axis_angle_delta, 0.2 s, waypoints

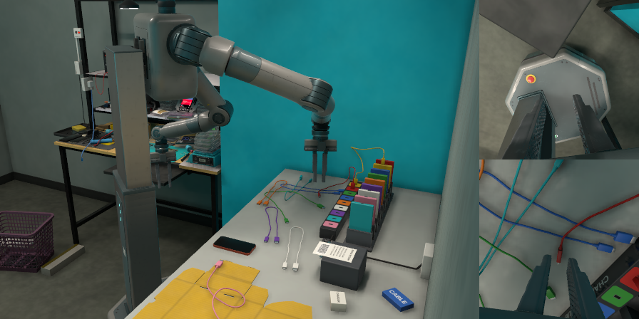R 602 -226 890, -12 -23 -97, 90 -44 0, 24. L 85 328 736, -4 -23 -97, 99 -16 0, 40. Base. Camera -393 -1644 1605, 38 86 -35, 91 -41 0

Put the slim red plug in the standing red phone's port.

right position: -0.4 -0.9 -2.9; rotation: 0.01 0.06 1.00 1.0
left position: 0.0 0.0 0.0
base: 0.0 0.0 0.0
